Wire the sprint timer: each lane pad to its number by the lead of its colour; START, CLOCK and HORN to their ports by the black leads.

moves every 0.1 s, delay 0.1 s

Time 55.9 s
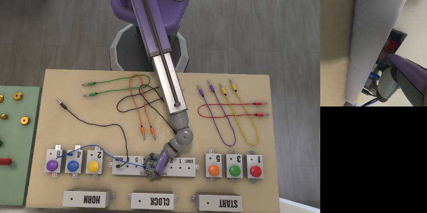C577 R482767244406533493508500400000t515537605i519558602m507532569r492529564l483531556e517743298

R499499501t500499500i500501500r500500499l500500499
Rr501500500l501500500
R498499501t500499499r501500500l501500500
R499498501t500499499i499500500
R503497501t500495500i500504501m500500501r499500501l500500501
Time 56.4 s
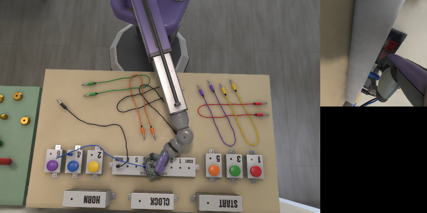C577 R482767244406533493508501400000t515535605i519560603m507532569r493529564l483531556e518742299

R507495501t500493499i499507502m500500506r499501507l500499505
R514491502t502494499i499507502m499502511r499500506l500500507
R519486502t502498499i499503501m499503510r500499506l500500508
R520482502m499503509r500501507l500502508
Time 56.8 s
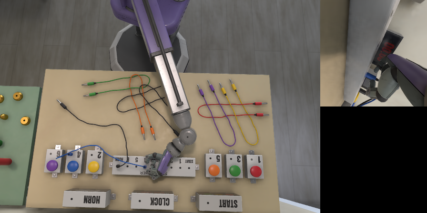C577 R486765244406533493507501400007t516528604i518567605m507533577r492529570l482530561e520741299

R517482502t501501500m500501503
R510488502m500501503r499502504l500502505
Rt500501500m500501503
Rr500501502
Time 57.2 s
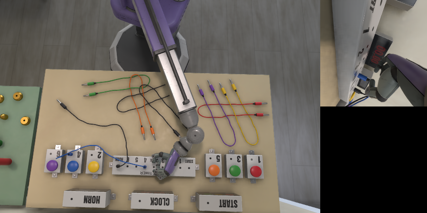C577 R491759245406533493507501400008t518528604i518567605m507535583r491531577l482532568e526736299

Rm500501503l500500502
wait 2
R499493501503496498500
R499487502507492497500
R499481503510486496500
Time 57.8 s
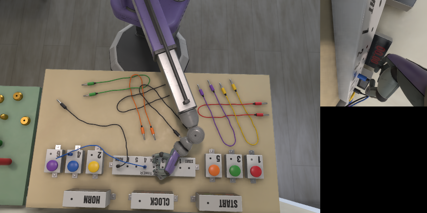C577 R492759245406534492509502400008t518529604i518567605m507536586r492531578l482532570e526735299

R498478504512482495500
R496473507513479494500
R495472511513477493500
R494472517511476493500
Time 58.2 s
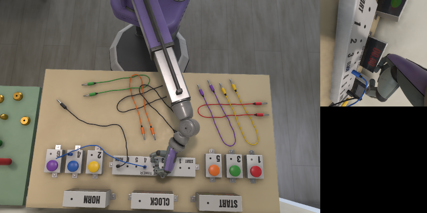C577 R491751245412542478531517407007t518529604i518567605m507536586r492531578l482532570e517721305

R493474522508476494500
R490477529505476495500
R488481536503477495500
R485486547502478496500
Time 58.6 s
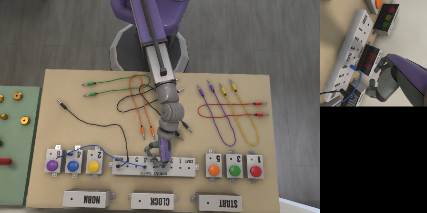C577 R489741253427552456561524425007t518529604i518567605m507536586r492531578l482532570e502708318

R483492554503479497500
R482499551505480498500
R484504541507481498500
R487513528508480496500
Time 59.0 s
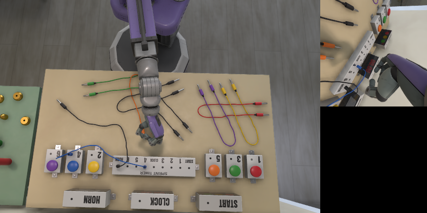C577 R484738271444557439582523447007t518529604i518567605m507536586r492531578l482532570e485703339

R489522517508478495500
R490530512507477493500
R492533511504477492500
R494537514501476490500
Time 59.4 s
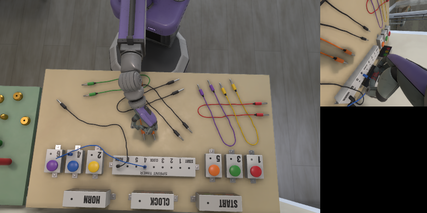C577 R481745279467565432594522475007t518529604i518567605m507536586r492531578l482532570e471707343

R496538514498476490500
R496539511496477489500
R496537507495480489500
R496533503495484491500
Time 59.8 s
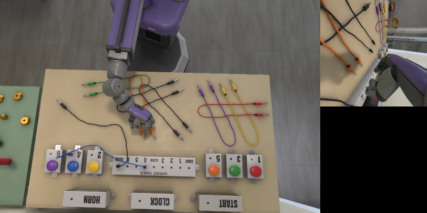C577 R480760283499566425599509506007t518529604i518567605m507536586r492531578l482532570e457721342

R497528501496488494500
R499523501498493497500
R499518501
R500510501
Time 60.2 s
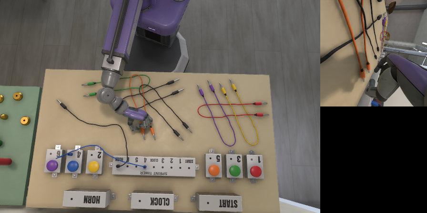C577 R480772284518560422597500523007t518529604i518567605m507536586r492531578l482532570e450734338

R500504501500500500500
hold
hold
hold
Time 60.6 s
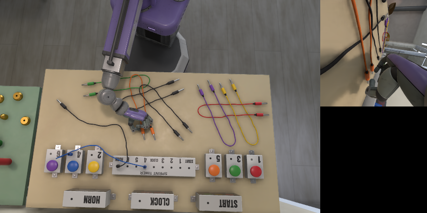C577 R480775284519560422597500523007t518529604i518567605m507536586r492531578l482532570e450737338

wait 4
R499502501
R498504500
R498507500
R499508501
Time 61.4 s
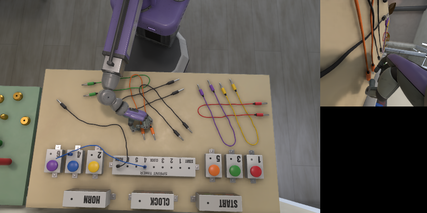C577 R480776284519560422597500523007t518529604i518567605m507536586r492531578l482532570e449738338

R500508501
R500506501
hold
R499500501
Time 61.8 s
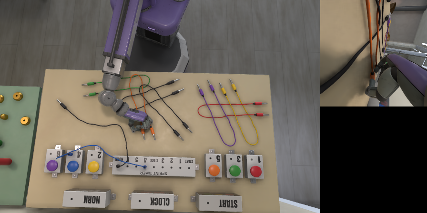C577 R480779284519560422597500523007t518529604i518567605m507536586r492531578l482532570e449740338

hold
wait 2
R500500501t500503500i500497500
R500501501t500505500i501496500
R500502501t500504500i501496500
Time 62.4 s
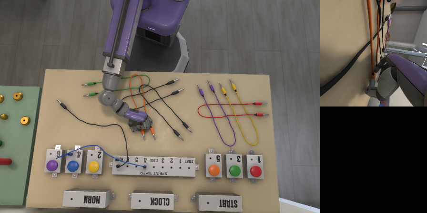C577 R480779284519560422597500523005t518530604i518565605m507536586r492531578l482532570e449741338

R499501500t500503500i501495500
Ri500495499
Rt500502500i500495499
Rt501503497i501495497r500500499
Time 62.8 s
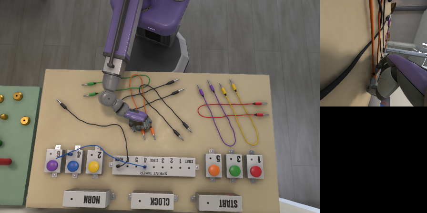C577 R480780284519560422597500523000t517534604i518561605m507536587r492531578l482532570e449741338

Rt502512492i503487491m500499496r500499496l501500497
Rt502517489i504483488m500498496l502499496
Rt501512493i502489493m500498496r500499496
R500498501t501514493i502488493m500498496r500499496l502499496
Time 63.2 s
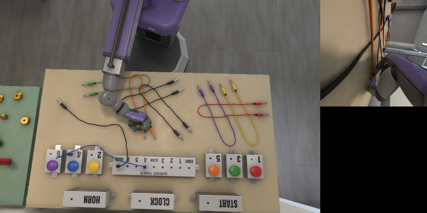C577 R480780284519560422597500523000t518535603i519558603m507535583r492531575l483531567e449741338

R500497501m500498496r500499496l501499496
R500494501t502514492m500499496r500499496l501499496
R499490500t503516490i501484489m500499496r500499496l501499496
R499484498t503514492i500486491m500499496r500499496l501500497
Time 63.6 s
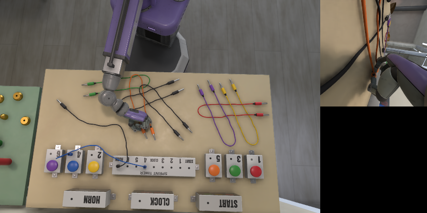C577 R480779284519560422597500523000t517536604i523558604m507533578r492529571l484530562e449740338

R498480496i500486491m500499496r500499496
R499481495m500499496r500499496l500501498
R499487497m500500496r500499496
hold
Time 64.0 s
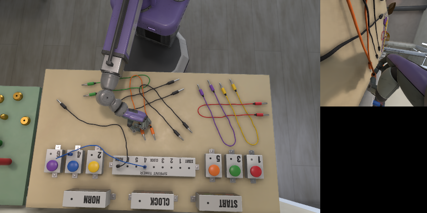C577 R480772282519560422597500523000t517536604i519559604m507532573r492528567l484530559e449735337

Rm500500497r500500497l500501499
hold
hold
R499492500502502499500
R500482500505504498500m500501500r499501498
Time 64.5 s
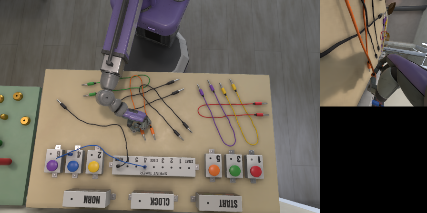C577 R480771282519560422597500523000t517536604i519559604m507532570r492528565l483531557e449734337

R500468499509507496500
R500457497513510494500
R499450493517513492500i503485490
R499449488519515491500
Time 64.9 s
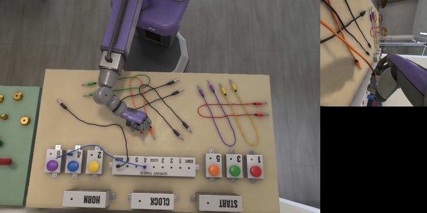C577 R480758281514570430599491512000t517536604i519559604m507533570r492529564l483531556e450724335

R498452480521517490500t503518488i504482488
R497457474523518489500t503520485i505480485
R496466468524519489500t503523483i505478483
R495476465524519489500t504526480i506476480
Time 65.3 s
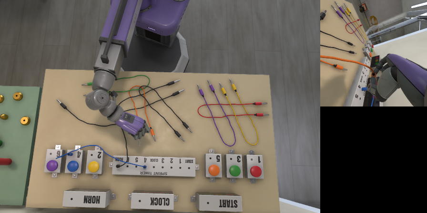C577 R479741273511587452596479484000t518536604i519558604m507533570r492529564l483531556e450706326

R495487463524519489500t505528477i507475477
R494493463524519489500i507475476
R494498463524519489500t504528476
R494499465523519489500t503527477i506476478
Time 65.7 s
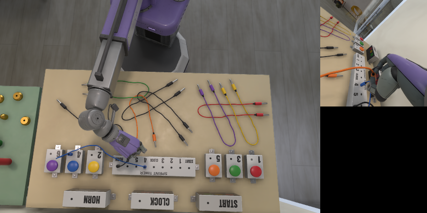C577 R477736259515597480585477453000t519536605i519558603m507533570r492529564l483531556e448698306

R494502468523520489500t502525480i506477481m500500499l501500500
R495506473523519489500t502522483i505479484r500500498
R495513479524519489500t501520485i504481486
R496519485524519489500t500516489i503485490m500499499l500500499
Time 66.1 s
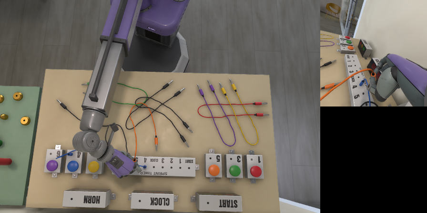C577 R476738248528596507566486426000t519536605i519558603m507533570r492528564l483531556e445698289

R497525492523519490500t500514490i503486491
R497529497522518490500l501500501
R497528499519515492500m500500501
R498525500515512493500
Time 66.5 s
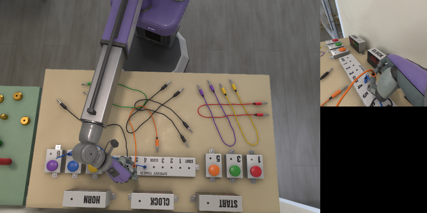C577 R475749245545585527544505411000t518536605i519558604m507532569r492528563l483531555e442707280

R499521501509507496500t501515489i503485490m500501501
R499517501504504498500t501514490i503486491
R500511501t501515490
R500504501
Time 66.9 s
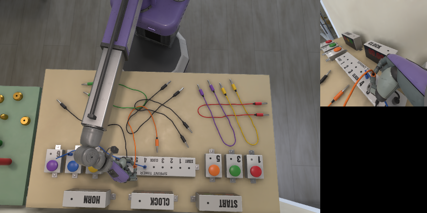C577 R475757245552579532536514408000t518536605i519558604m507532570r492528563l483531556e441716278

hold
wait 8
R499498502
hold
hold
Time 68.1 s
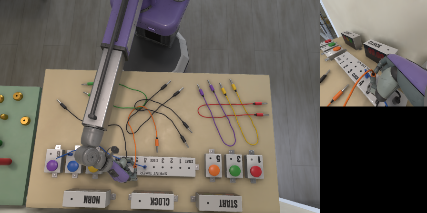C577 R475758245552579532536513408000t518536605i519558604m507533570r492528563l483531556e441717279

hold
R500500501502500500500
R500503500503500500500
R500504500503500500500
R499503501
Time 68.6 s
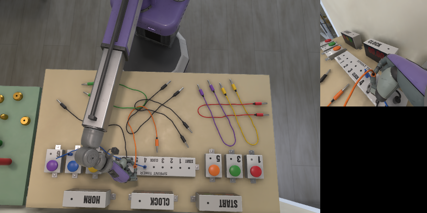C577 R475759245552578534536516408000t518536605i519558604m507533570r492528563l483531556e441717278

R499502501
R499503501
R500504501
R500504502
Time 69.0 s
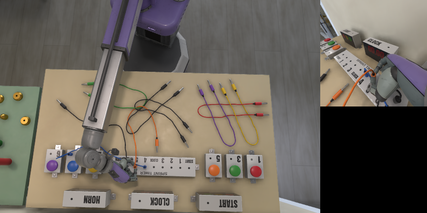C577 R475760245552578535536517408000t518536605i519558604m507533570r492528563l483531556e441718277

Rt502518488i504483488r500501500
Rt502515490i503485490
R499499501t502516489i503484489
Rt502519487i504482487
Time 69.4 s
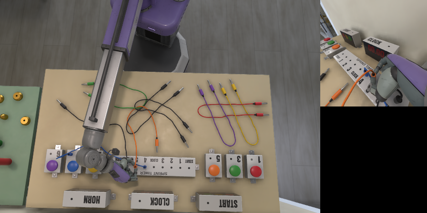C577 R475762245552578535536517408000t518536605i519558604m507533570r492529564l483531556e441720277

Rr499500499
Rt502515490i503485490m500500499
R500500502
R500502502i503485491
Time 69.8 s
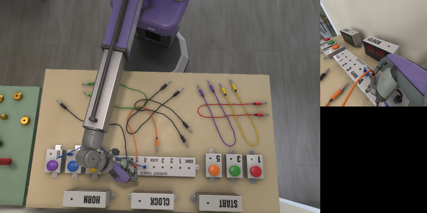C577 R475762245552578535536517408000t517536605i519558604m507533570r492529564l483531556e441720277

R499505502t502518488i504483488
R499507502t503521485i505481485
R500509502t503523483i505479483m500500501
R500510503t503526480i506477480
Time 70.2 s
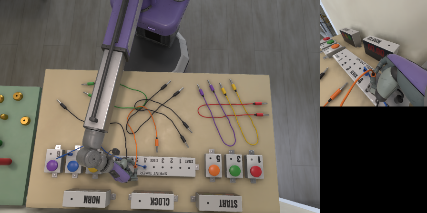C577 R475764245552578534536516408000t518536605i519558603m507532569r492529564l483531556e441721277

R500509503t504528477i507475477
R500511503t504529476
R500513503
R500514503
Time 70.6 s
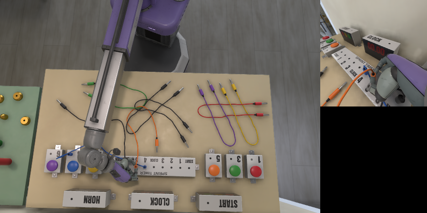C577 R476765245552578534536516408000t519536604i519558602m507532570r492529564l483531556e441723277

R500513503
R500511503
R501509503
hold
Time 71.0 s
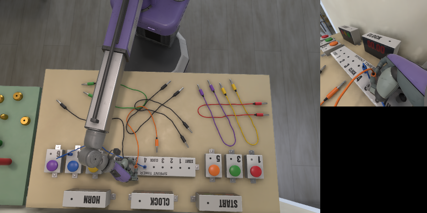C577 R475768245552578534536516408000t520536604i519558601m507532570r492529564l483531556e441725277

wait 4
R500503502t502526479i505477482m500500501r500500501l500500502
R500499502t500514490i502487493m500500505r500501504l501499505
R500498502t498499498i499502502m500502509r500501506l500499509
R501498502t497493500i498508503m499504511r499502511l499501511
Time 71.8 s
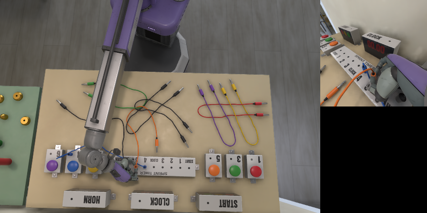C577 R475768245552578534536516408000t520536604i520559602m507532572r492529566l483531558e441725277

Rt497492500i498509503m499503509l499502509
R499498501t498492501i498507502m500502507r499501506
R496497499i499502501m500501505
R492495496t500497500i500499500m500501502l500501502
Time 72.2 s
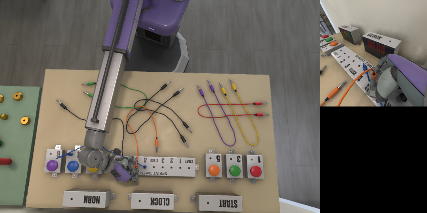C577 R476768245552578535536517408008t517528604i518567605m506536584r491531577l482532568e441725277

R488491493t500499500m500500501
R484486491
R483482490t501502500
R484482491t501503500l501500501
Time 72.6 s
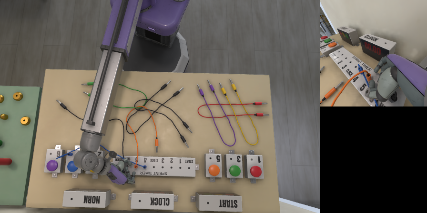C577 R471765242552578535536517408010t517526604i518567605m506536586r491531578l481533570e437722274

R490487495
hold
hold
hold
